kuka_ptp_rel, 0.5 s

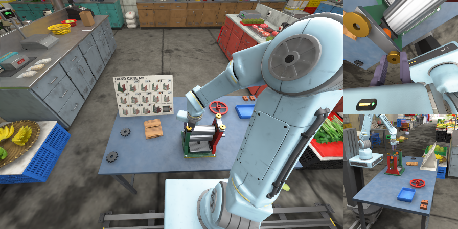R joints 17 16 37 134 -27 40 -136, 386 84 249, 0 0 -100, -37 -93 0, 27. Torso joints 595. Base. Head 0 49. Camera 18 184 779, 65 0 -76, 0 -100 0

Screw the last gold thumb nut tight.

PTP_REL {A1 -12.57, A2 -2.06, A3 -12.19, A4 0.88, A5 6.56, A6 -1.98, A7 53.69}
GRIP(18.2)
